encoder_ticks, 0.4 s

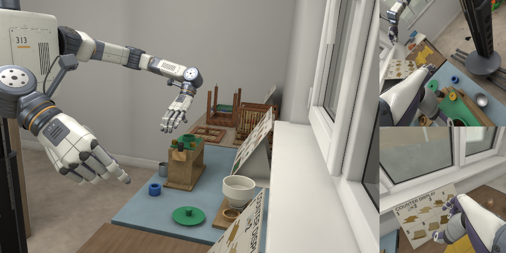R joints 75 79 -87 124 31 -51 128, 567 -312 355, 50 50 -71, 71 -71 0, 40, tips 15 9 124, 15 85 125, 6 44 74, -10 40 66, -22 39 59. L joints 61 70 -72 88 118 -80 -94, 457 365 234, 0 0 -100, 25 97 0, 96, tips 15 35 108, 21 -129 108, 4 -128 110, -13 -123 109, -31 -119 90. Torso joints 807. Base. Camera 818 -763 585, -25 93 -28, 96 27 5
2905,2945,1063,3457,2395,1467,3506,40,15,9,124,15,85,125,6,44,74,-10,40,66,-22,39,59,2740,2843,1227,3049,3394,1137,980,96,15,35,108,21,-129,108,4,-128,110,-13,-123,109,-31,-119,90,807,0,0,2048

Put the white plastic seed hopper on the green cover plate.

2905,2945,1063,3456,2395,1467,3505,40,15,9,124,15,85,125,6,43,74,-10,40,66,-21,39,59,2743,2824,1229,3024,3398,1163,1089,96,15,31,111,21,-124,112,4,-124,113,-13,-124,110,-29,-120,89,807,0,0,2048
